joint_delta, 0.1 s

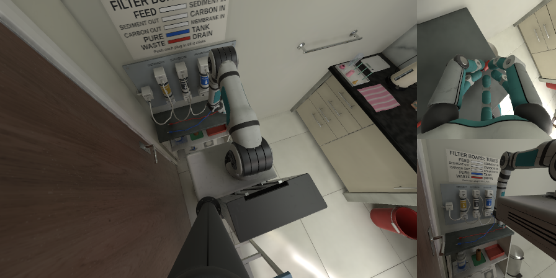R joints 4 72 100 68 -39 98, 575 -183 48, 29 -60 -74, -96 -21 -21, 20, tips 0 -19 145, 18 -6 144, 10 14 144, -11 15 144, -17 -6 144. Torso joints 893. Base. Camera -4 169 1013, 34 -11 -93, -31 -95 0

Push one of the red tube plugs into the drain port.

R510516480494506494488t500502499i498501499m499498499r502498499l502501499 B500500500
